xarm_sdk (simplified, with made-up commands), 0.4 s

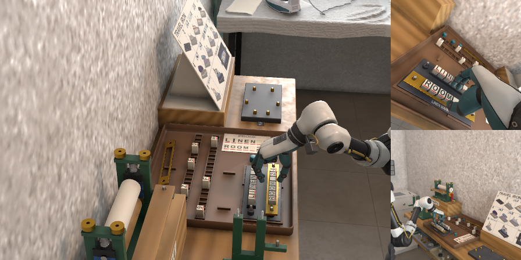R 408 -337 927, 1 -4 -100, 85 -52 3, 33, tips 16 22 125, 24 70 126, 6 69 125, -10 42 58, -22 41 51. Base. Camera 1086 721 1874, -33 -77 -54, -92 40 -1
arm.set_servo_cartesian([407.6, -337.4, 927.2, 178.4, 1.5, 58.7])
arm.set_gripper_position(289)
arm.move_thumb(15.6, 22.1, 124.7)
arm.move_index(24.2, 69.9, 126.0)
arm.move_middle(6.4, 69.5, 125.4)
arm.move_ring(-10.5, 41.7, 58.3)
arm.move_little(-22.1, 40.8, 51.4)
base.move(0.0, 0.0, 0.0)

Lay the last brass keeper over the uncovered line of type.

arm.set_servo_cartesian([447.8, -389.9, 943.9, 179.1, 1.0, 58.7])
arm.set_gripper_position(277)
arm.move_thumb(14.7, 23.5, 124.7)
arm.move_middle(6.4, 69.2, 125.4)
arm.move_ring(-10.3, 40.7, 64.8)
arm.move_little(-20.9, 39.3, 58.5)
base.move(0.0, 0.1, 0.0)
